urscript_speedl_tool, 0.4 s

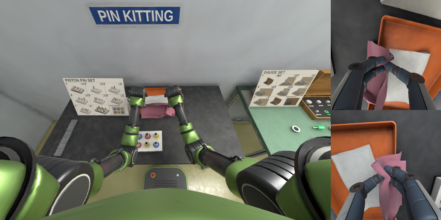R 39 704 497, 1 100 -1, 5 -1 -100, 0, tips 0 -7 145, 12 4 147, -12 4 147. L -166 704 494, 0 100 -1, -12 1 99, 0, tips 0 6 141, 12 -8 144, -12 -8 144. Base. Head 0 57. Camera 1655, 0 84 54, 100 0 0

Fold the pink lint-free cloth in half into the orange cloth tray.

speedl(in_tool([0.004, -0.135, 0.057, 0.00, 0.00, 0.00]), a=5) # right
rq_move(254) # right
set_thumb([0.000, 0.000, 0.000]) # right
set_index([0.000, 0.000, 0.000]) # right
set_middle([0.000, 0.000, 0.000]) # right
speedl(in_tool([-0.013, 0.134, 0.056, 0.00, 0.00, 0.00]), a=5) # left
rq_move(255) # left
set_thumb([0.000, 0.000, 0.000]) # left
set_index([0.000, 0.000, 0.000]) # left
set_middle([0.000, 0.000, 0.000]) # left
set_base([0.000, 0.000, 0.000])
set_head([0.00, 0.00])
